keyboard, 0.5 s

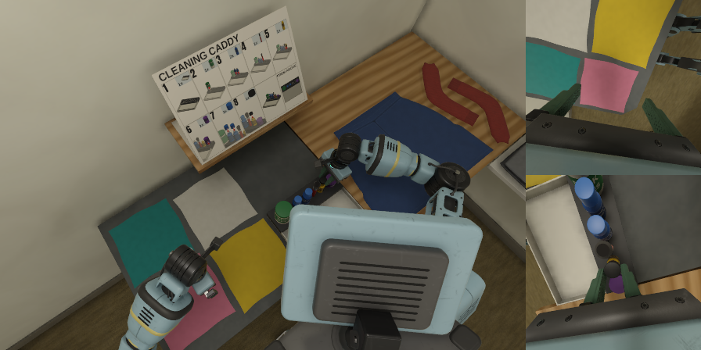R 238 1077 458, -19 97 -11, -53 -1 85, 27. L -169 926 94, 0 100 0, 60 0 -80, 110. Base. Camera 1210, 0 92 40, 100 0 0

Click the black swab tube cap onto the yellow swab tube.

R> a1 f6 s1 x27
